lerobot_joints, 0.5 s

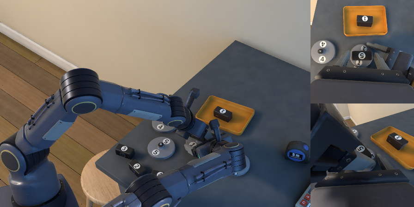R joints -23 92 -4 26 48 69 80, 585 246 888, -22 82 -52, 96 26 0, 89. L joints -39 52 -53 96 -4 24 47, 581 254 927, 38 32 -87, 63 -77 -1, 73. Torso joints 524. Camera 357 -824 2162, 7 71 -70, 97 -20 -11
{"right_j1.pos": -22.5, "right_j2.pos": 91.7, "right_j3.pos": -4.5, "right_j4.pos": 25.9, "right_j5.pos": 47.6, "right_j6.pos": 69.1, "right_j7.pos": 79.5, "right_grip.pos": 81, "left_j1.pos": -39.1, "left_j2.pos": 52.4, "left_j3.pos": -52.5, "left_j4.pos": 96.0, "left_j5.pos": -4.1, "left_j6.pos": 23.6, "left_j7.pos": 47.1, "left_grip.pos": 67, "t1.pos": 524.2}

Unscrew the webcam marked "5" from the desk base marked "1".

{"right_j1.pos": -22.4, "right_j2.pos": 91.6, "right_j3.pos": -4.4, "right_j4.pos": 26.1, "right_j5.pos": 47.7, "right_j6.pos": 69.1, "right_j7.pos": 79.4, "right_grip.pos": 67, "left_j1.pos": -2.4, "left_j2.pos": 33.1, "left_j3.pos": -11.8, "left_j4.pos": 100.3, "left_j5.pos": -15.5, "left_j6.pos": 16.6, "left_j7.pos": -5.6, "left_grip.pos": 67, "t1.pos": 524.3}
